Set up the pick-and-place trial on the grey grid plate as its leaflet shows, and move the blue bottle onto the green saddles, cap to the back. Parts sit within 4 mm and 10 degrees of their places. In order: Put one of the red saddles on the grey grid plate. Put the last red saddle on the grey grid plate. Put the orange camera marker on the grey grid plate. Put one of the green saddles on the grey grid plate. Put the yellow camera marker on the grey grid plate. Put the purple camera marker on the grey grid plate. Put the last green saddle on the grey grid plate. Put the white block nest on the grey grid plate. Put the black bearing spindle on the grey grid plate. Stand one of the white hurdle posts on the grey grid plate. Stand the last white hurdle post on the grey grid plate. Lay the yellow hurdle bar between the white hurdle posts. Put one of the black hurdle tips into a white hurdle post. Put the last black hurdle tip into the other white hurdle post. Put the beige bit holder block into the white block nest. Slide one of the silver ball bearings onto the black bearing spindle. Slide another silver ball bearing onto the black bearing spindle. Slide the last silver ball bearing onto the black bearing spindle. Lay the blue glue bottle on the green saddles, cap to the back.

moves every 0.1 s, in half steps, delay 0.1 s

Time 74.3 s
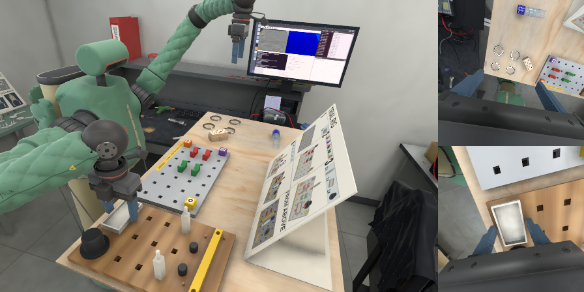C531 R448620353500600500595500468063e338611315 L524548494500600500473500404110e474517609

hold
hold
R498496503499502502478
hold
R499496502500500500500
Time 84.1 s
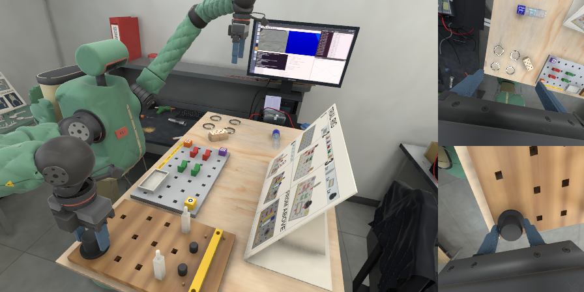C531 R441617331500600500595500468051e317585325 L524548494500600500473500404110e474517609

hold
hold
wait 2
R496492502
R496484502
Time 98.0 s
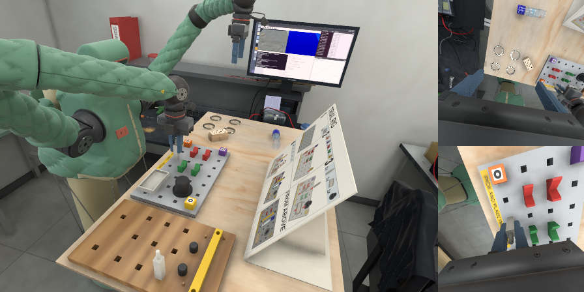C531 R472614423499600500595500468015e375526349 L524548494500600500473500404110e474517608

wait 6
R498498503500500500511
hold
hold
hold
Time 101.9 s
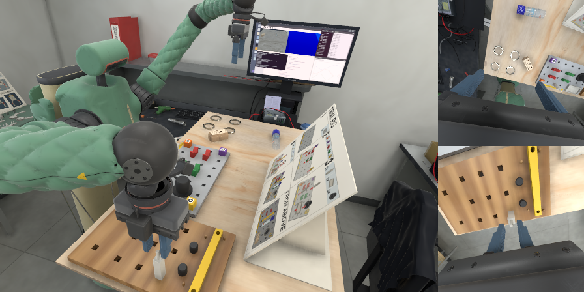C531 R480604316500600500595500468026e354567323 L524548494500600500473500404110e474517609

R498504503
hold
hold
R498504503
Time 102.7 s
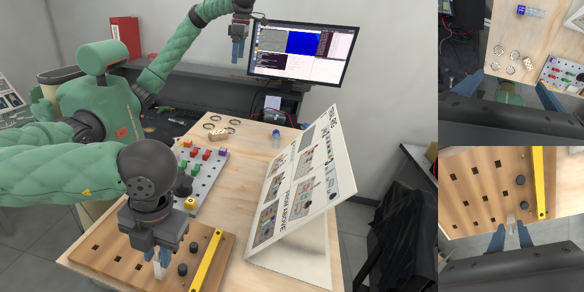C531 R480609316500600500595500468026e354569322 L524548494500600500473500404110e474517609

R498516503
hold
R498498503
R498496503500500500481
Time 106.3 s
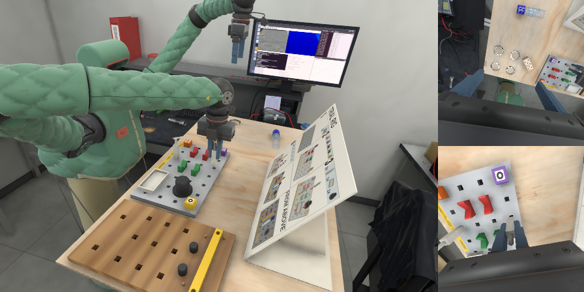C531 R506610411500600500595500468015e399538345 L524548494500600500473500404110e474517608

hold
hold
R498500499
R498502499
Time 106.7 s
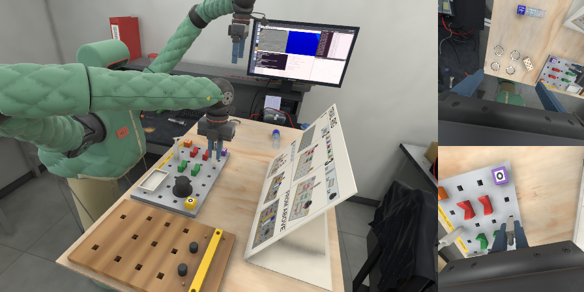C531 R506611411500600500595500468015e399538344 L524548494500600500473500404110e474517608

R500508500503500499500
R499510502
R499512502500500500500
R498512503
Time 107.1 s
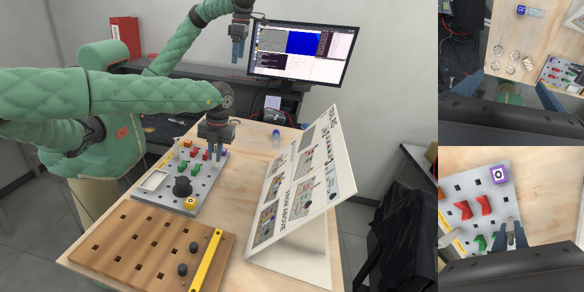C531 R506613411500600501595500468015e399539344 L524548494500600500473500404110e474517608

R498508503
hold
R497498501
hold
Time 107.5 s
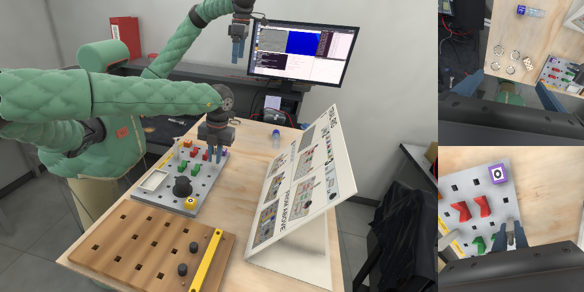C531 R506614411500600501595500468015e400539344 L524548494500600500473500404110e474517608

R499498502500500500511
hold
hold
hold
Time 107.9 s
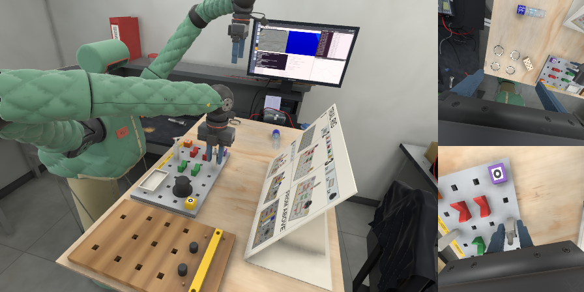C531 R506615411500600501595500468026e400540343 L524548494500600500473500404110e474517608

hold
R496490502
R496482502
R498462503
R499440502
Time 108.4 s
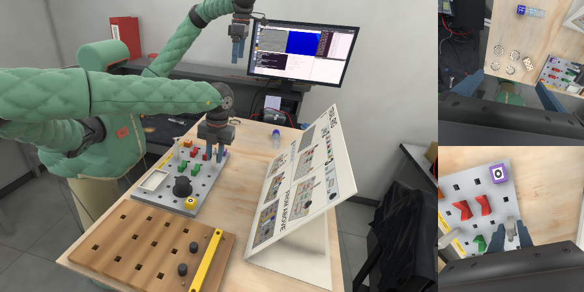C531 R506612411500600501595500468026e399539344 L524548494500600500473500404110e474517608

R498416499
R498406489
R497428453
R496462417500502500506e481526474
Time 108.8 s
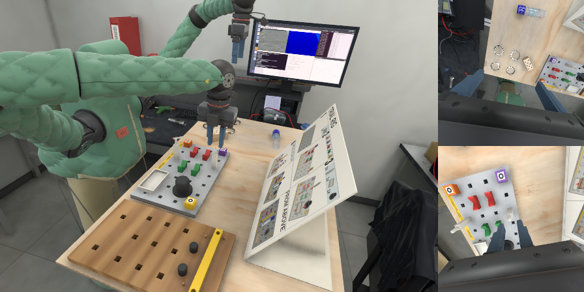C531 R506595408500600501595500468026e396535346 L524548494500600500473500404110e474517608

R495494395e480540464
R496512391e480542464
R495520392497500501500e484542466
R494522397
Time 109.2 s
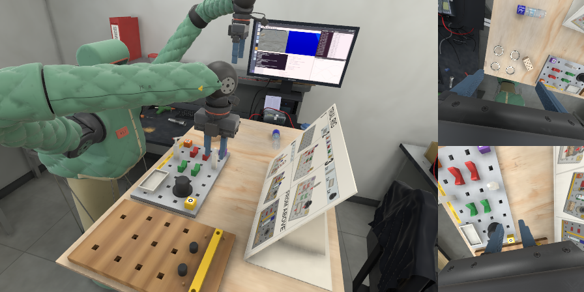C531 R505595386500600502594500467032e388542338 L524548494500600500473500404110e474517608

R495522400
R495522400
R496524398
R495524395
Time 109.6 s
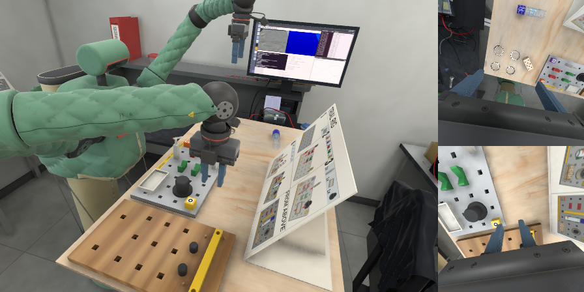C531 R504600363500600501594500467032e382551332 L524548494500600500473500404110e474517609

R495524395
R494522397e498538480
R495524400
R495526407
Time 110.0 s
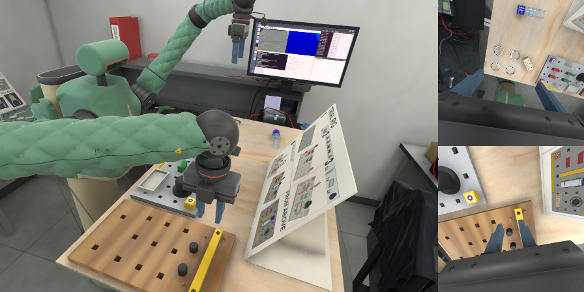C531 R504606340500600501594500467032e378559326 L524548494500600500473500404110e474517609

R496530424
R496530450
R498524477
R498512496
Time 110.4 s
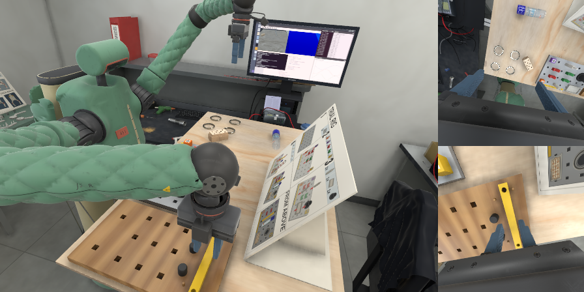C531 R503614325500600501594500467032e376565324 L524548494500600500473500404110e474517609

hold
hold
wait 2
R499498502
hold
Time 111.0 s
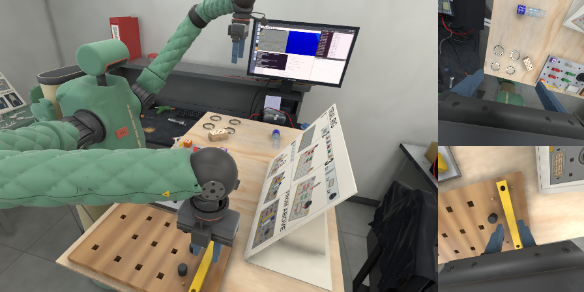C531 R503615324500600500594500467032e376566323 L524548494500600500473500404110e474517609

R500508504
R500518504498498499500
R501524503
R499520502
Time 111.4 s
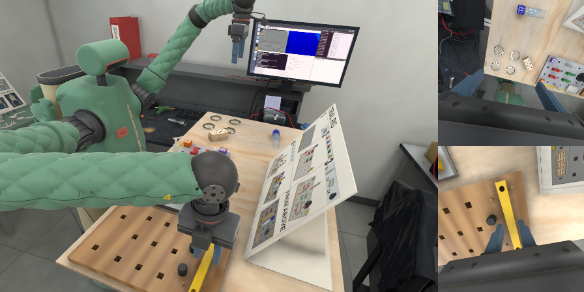C531 R503618325500600500595500468032e376567323 L524548494500600500473500404110e474517609

R498512503
hold
hold
R498494503500500500476
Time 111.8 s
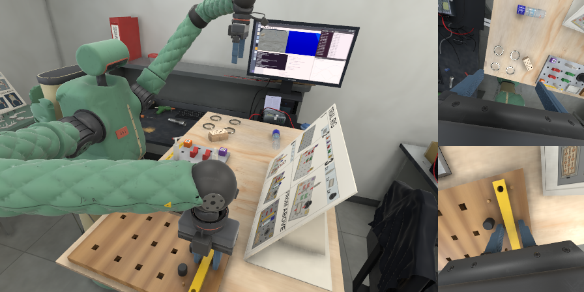C531 R504621324500600500595500468032e376567322 L524548494500600500473500404110e474517609

hold
hold
hold
hold
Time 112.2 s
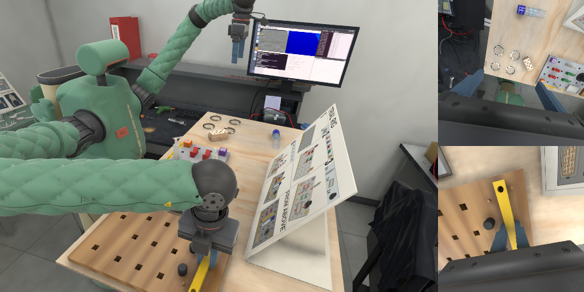C531 R503621325500600500595500468017e376567323 L524548494500600500473500404110e474517609

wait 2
R498492503
R498484503
R496466510500502500500
R496450521500506500500
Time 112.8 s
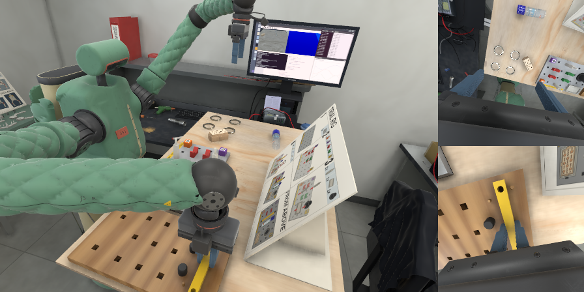C531 R503620325500600500595500468017e376567323 L524548494500600500473500404110e474517609

R493448545500516500500e514478511
R488452568499526502500e511478512
R485464576499532502500e509476513
R486474574500534500500
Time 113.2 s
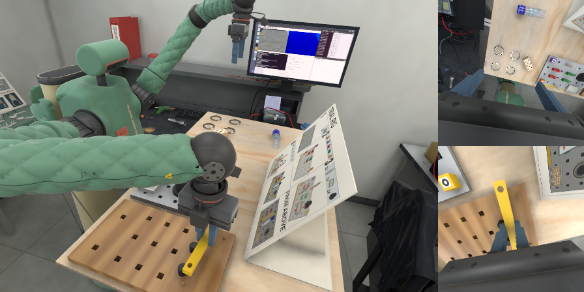C531 R502610333500600500590500457017e376563325 L524548494500600500473500404110e474517609

R487480570500536500500
R487482570500538500500
R488484568503538499500
R488484571503536499500
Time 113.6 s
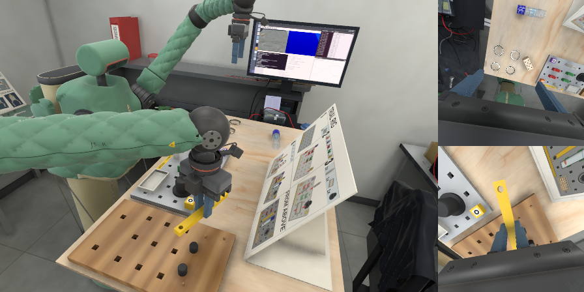C531 R499606350500600499573499432017e374556328 L524548494500600500473500404110e474517609

R488486571500536500500
R487484570500536500500
R487486570500538500500
R487484570500538500500
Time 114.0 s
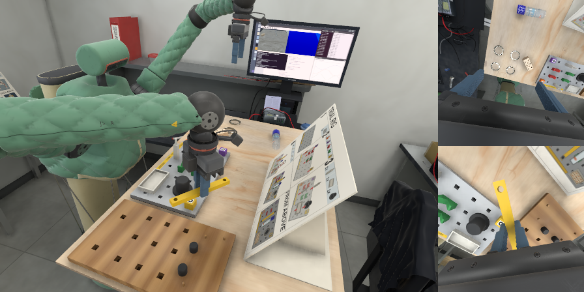C531 R497604363500600499554499416017e375551331 L524548494500600500473500404110e474517609

R487486570500536500500e518470521
R487484570500536500500
R487484570502538501500
R488486571503536499500
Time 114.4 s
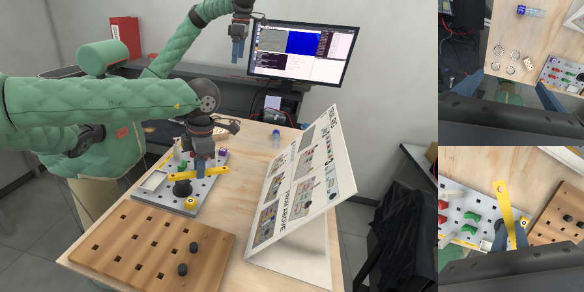C531 R495601378500600499528499404017e375543336 L524548494500600500473500404110e474517609

R487486572501536498500
R487484570500536500500
R487484570500538500500
R488486571500536500500
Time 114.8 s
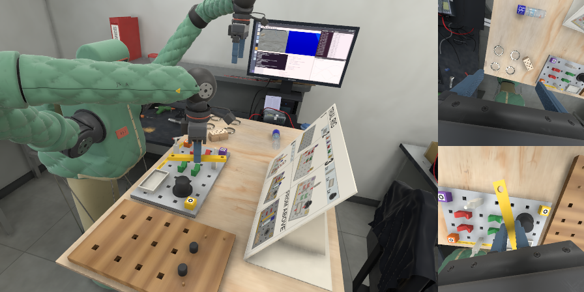C531 R492598394500600499497499400017e377532345 L524548494500600500473500404110e474517608

R487488577500536500500e526468530
R486492579500532500500e534494510
R487496572501524498500e540510497
R490502557503514499500e539514494
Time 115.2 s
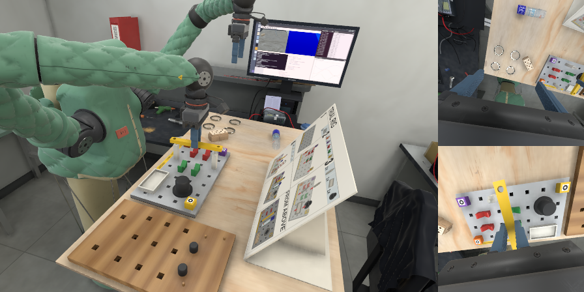C531 R490597409500600499474499403017e380527349 L524548494500600500473500404110e474517608

R491506537502506501500e531510496
R494510520
R496506510
R497504505
